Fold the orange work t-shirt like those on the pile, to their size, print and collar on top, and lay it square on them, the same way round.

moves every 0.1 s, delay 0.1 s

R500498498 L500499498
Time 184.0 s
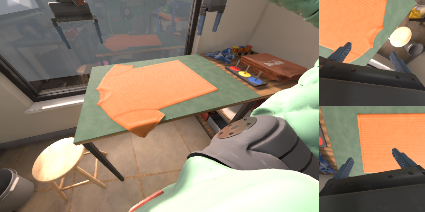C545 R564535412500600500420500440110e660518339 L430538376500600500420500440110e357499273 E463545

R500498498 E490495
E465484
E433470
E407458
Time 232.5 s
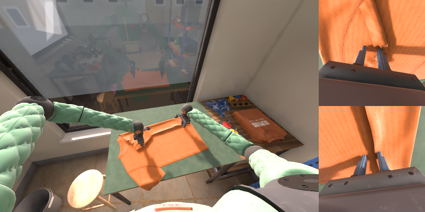C544 R562717409500600500467500594031e635649306 L467717365500600500533500406030e374583330 E488543

R503498488 L503499486
R502498490 L502499489
R502499492 L502499491
R501499495 L501499494
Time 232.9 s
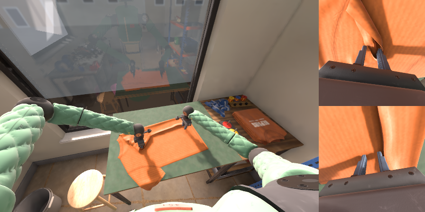C544 R563717404500600500467500594031e638648303 L468717360500600500533500406030e373584329 E488543

L500499497
hold
hold
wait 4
R501497497 L501499493
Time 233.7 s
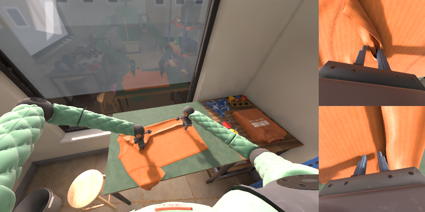C544 R564717403500600500467500594031e639648302 L469717358500600500533500406030e373585329 E488543

R502496494 L503499488
R504495492e499503498 L504499485
R505495490500500500503 L503499484
R506495488 L503499483e503503501
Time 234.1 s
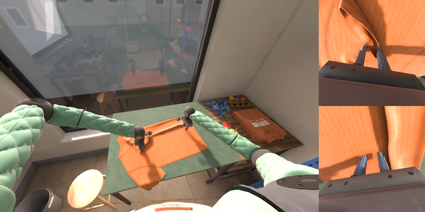C544 R565716401500600500467500594031e641648301 L470717354500600500533500406030e373585328 E488543

R506494488 L504499483e503502501
R508494485 L504499483e503503501
R510493483 L504500482
R511492481 L504499483
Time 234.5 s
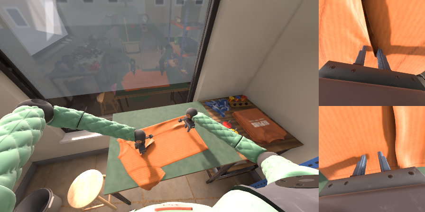C544 R568714396500600500467500594034e645646297 L472717347500600500533500406030e373586328 E488543

R512492479 L504499483
R514492477 L504499483
R514491476500500500503 L504499484
R515492475e516492485 L503499485
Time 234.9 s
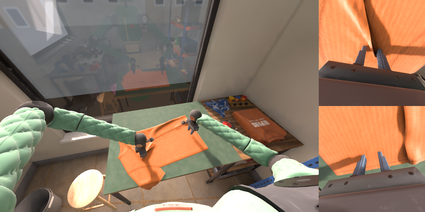C544 R573711388500600500467500594034e653643291 L474717341500600500533500406030e372588328 E488543

R516493473e516491484 L503499485500500499503
R516493473e517489484 L504498485500500499503
R516492474e518486485 L504497484
R515494474e516487486 L505496482
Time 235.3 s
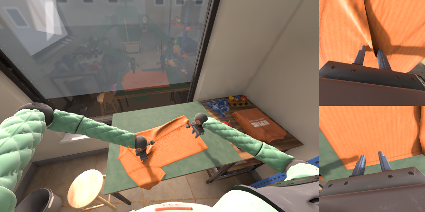C544 R580709377500600500467500594037e661637283 L476717335501600500533500406033e372590327 E488543

R515494474 L506495480
R514495475 L508493478e506502503
R513496477 L508491476500500500503
R512498479 L509490476
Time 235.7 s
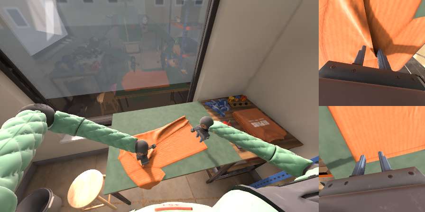C544 R586707367500600500467500594037e670629276 L479715327501600500533500406033e372591327 E488543

R511498481500500500503 L509490475500500500505
R509499483 L510490474
R508500485 L509491474e508505503
R506501486 L509492475e509504504
